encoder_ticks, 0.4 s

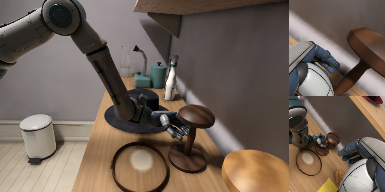R joints 151 20 90 88 -25 -95 65, 351 101 1293, 0 0 -100, 76 65 0, 93, tips 15 -10 122, 21 103 119, 4 105 123, -13 105 119, -28 101 98. L joints 128 16 -17 101 -36 61 74, 668 381 917, 82 -47 -31, -50 -87 0, 52, tips 15 -14 122, 21 -81 123, 4 -81 123, -12 -81 120, -28 -83 106. Torso joints 753. Camera 634 -116 1249, -21 89 -40, 96 27 8
3760,2279,3076,3054,1763,967,2791,93,15,-10,122,21,103,119,4,105,123,-13,105,119,-28,101,98,3504,2232,1852,3196,1643,2744,2894,52,15,-14,122,21,-81,123,4,-81,123,-12,-81,120,-28,-83,106,753

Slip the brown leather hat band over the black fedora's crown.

3760,2278,3076,3053,1763,967,2791,93,15,-10,122,21,103,119,4,105,123,-13,105,119,-28,101,98,3564,2247,1788,3296,1562,2820,2888,53,15,-14,122,21,-81,123,4,-81,123,-12,-81,120,-28,-82,106,753
